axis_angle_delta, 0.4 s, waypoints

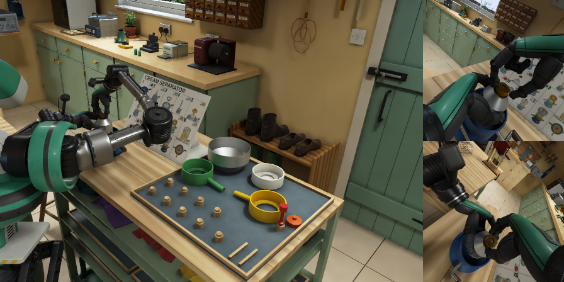R 556 -201 168, -1 -1 -100, 65 76 -1, 31, tips 15 23 124, 24 69 125, 7 69 125, -9 39 61, -21 39 56. L 556 -201 117, 8 -89 -45, -100 -9 0, 62, tips 16 -9 124, 24 -86 125, 6 -87 126, -11 -43 56, -22 -42 51. Base. Camera -788 -567 738, 89 -6 -45, -4 -100 5

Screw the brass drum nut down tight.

right position: 0.1 0.3 -0.2; rotation: 0.01 0.00 1.00 53.7; gripper: 2.3; thumb: 0.0 0.4 0.0; index: 0.0 -0.4 0.0; middle: 0.0 -0.4 0.0; ring: -0.1 0.1 0.5; little: 0.0 0.0 0.4
left position: 0.1 0.0 -0.2; rotation: 0.15 0.97 0.17 0.2; gripper: 4.7; thumb: -0.1 -2.5 -0.4; index: -0.1 1.2 -0.1; middle: -0.1 1.2 -0.1; ring: 0.0 0.0 0.0; little: 0.0 0.0 0.0
base: 0.0 0.0 0.0
